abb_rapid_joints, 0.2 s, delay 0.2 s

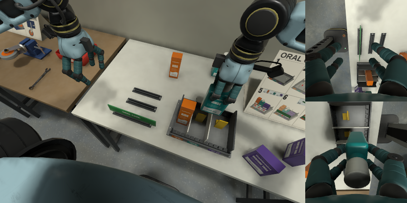R joints 105 29 -95 102 103 -92 -107, 434 -68 1136, -1 -4 -100, -100 0 1, 34, tips 19 -24 131, 19 26 131, -19 26 131, -19 -24 131. L joints 140 87 -123 128 -77 102 42, 349 332 1154, 0 0 -100, 100 -1 0, 57, tips 19 37 131, 19 -37 131, -19 -37 131, -19 37 131. Torso joints 797. Base. Head 22 57. Camera 120 28 1483, 50 20 -84, 37 -93 0
T_ROB_R: MoveAbsJ [105.5,28.8,-94.6,102.2,103.4,-92.1,-107.1], vmax, fine, tool0;
T_ROB_R: g_MoveTo 34.0;
T_ROB_R: Set_thumb [18.6,-23.7,130.6];
T_ROB_R: Set_index [18.6,26.5,130.9];
T_ROB_R: Set_middle [-18.6,26.2,131.0];
T_ROB_R: Set_ring [-18.6,-24.1,131.0];
T_ROB_L: MoveAbsJ [140.4,86.6,-122.7,128.3,-76.8,102.3,41.7], vmax, fine, tool0;
T_ROB_L: g_MoveTo 57.5;
T_ROB_L: Set_thumb [18.8,37.0,131.1];
T_ROB_L: Set_index [18.6,-36.7,130.9];
T_ROB_L: Set_middle [-18.6,-37.2,130.8];
T_ROB_L: Set_ring [-18.6,37.0,130.8];
Set_torso [796.5];
Set_base [0.0,0.0,0.0];
Set_head [21.7,57.0];

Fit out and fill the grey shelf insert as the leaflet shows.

T_ROB_R: MoveAbsJ [103.7,28.5,-95.5,102.4,101.5,-90.5,-107.0], vmax, fine, tool0;
T_ROB_R: g_MoveTo 19.3;
T_ROB_R: Set_thumb [18.6,-8.4,125.6];
T_ROB_R: Set_index [18.6,2.0,122.1];
T_ROB_R: Set_middle [-18.6,2.7,122.7];
T_ROB_R: Set_ring [-18.6,-1.0,122.2];
T_ROB_L: g_MoveTo 57.1;
T_ROB_L: Set_thumb [18.8,37.1,130.8];
T_ROB_L: Set_middle [-18.6,-36.6,131.2];
T_ROB_L: Set_ring [-18.6,36.6,130.7];
Set_base [0.1,0.0,0.0];
